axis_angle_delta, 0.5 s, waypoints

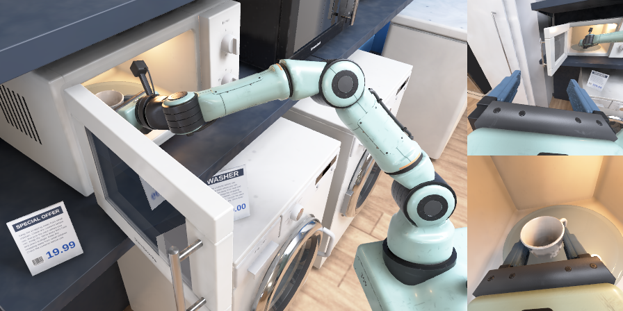R 634 -396 1188, 71 -62 -33, -66 -75 0, 63. L 186 226 1295, 89 -43 -13, -45 -85 -27, 94. Camera 480 364 1692, -12 -75 -65, -99 15 1

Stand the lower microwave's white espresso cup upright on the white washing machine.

right position: -19.0 5.2 -0.3; rotation: -0.01 0.00 1.00 25.7; gripper: 5.3
left position: 0.0 0.0 0.0
